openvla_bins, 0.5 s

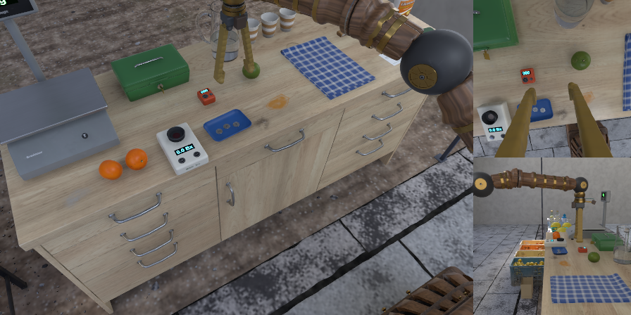R -8 -292 1166, 0 62 79, 87 -39 30, 93. Camera 867, 0 -61 -79

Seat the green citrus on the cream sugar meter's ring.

169 67 182 128 128 128 170
